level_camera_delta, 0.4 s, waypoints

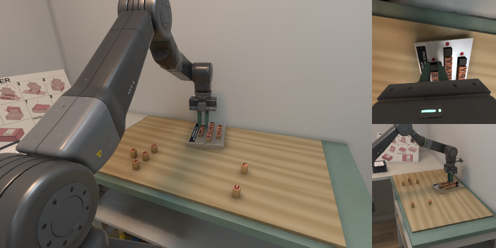R 60 375 830, 0 100 0, 98 0 -21, 17. Camera 423, -2 41 91, 100 4 0

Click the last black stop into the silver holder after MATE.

R500513500500500500483
